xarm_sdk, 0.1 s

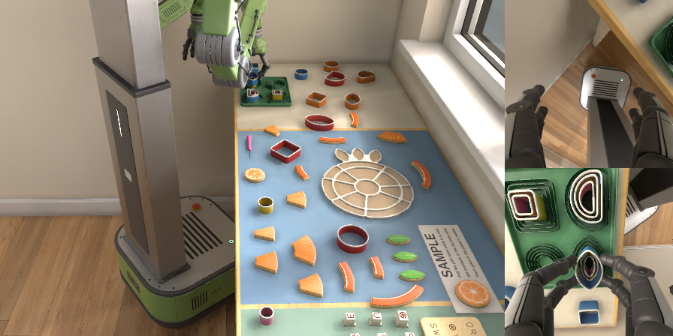R 350 20 46, 0 0 -100, -80 60 0, 32, tips 18 -24 146, 18 24 146, -18 25 146, -18 -23 146. L 240 186 67, 0 0 -100, 11 -99 0, 126, tips 18 74 147, 18 -74 147, -18 -74 147, -18 74 147. Base. Camera -647 -1241 825, 50 63 -60, 79 -61 2
right.set_servo_cartesian([349.6, 20.2, 46.0, -179.9, -0.1, -127.0])
right.set_gripper_position(214)
right.move_thumb(18.3, -23.9, 145.9)
right.move_index(18.4, 23.8, 146.1)
right.move_middle(-18.4, 24.5, 146.1)
right.move_ring(-18.4, -23.2, 146.1)
left.set_servo_cartesian([239.5, 186.0, 67.1, 179.8, 0.0, 6.5])
left.set_gripper_position(850)
left.move_thumb(18.4, 74.0, 146.6)
left.move_index(18.4, -74.1, 146.5)
left.move_middle(-18.4, -74.1, 146.5)
left.move_ring(-18.4, 74.1, 146.5)
base.move(0.0, 0.0, 0.0)

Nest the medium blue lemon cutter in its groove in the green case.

right.set_servo_cartesian([349.6, 19.7, 36.3, -179.9, -0.1, -127.1])
right.set_gripper_position(195)
right.move_thumb(18.3, -23.7, 145.2)
right.move_index(18.4, 22.1, 145.2)
right.move_middle(-18.4, 22.0, 145.1)
right.move_ring(-18.4, -20.2, 145.3)
left.set_servo_cartesian([239.3, 185.9, 67.2, 179.8, 0.0, 6.5])
base.move(-0.1, 0.1, 0.0)
